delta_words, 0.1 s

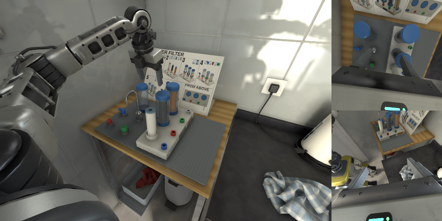R 371 134 51, -58 59 56, 65 -7 76, 110. L -59 225 529, 10 96 24, 85 4 -53, 78. Base. Head 41 35. Camera 1311, 0 58 82, 100 0 0

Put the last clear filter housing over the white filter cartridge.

R right 0 L left 22 away 21 tipaway 6 ccw 6 tipright 4 B500500500
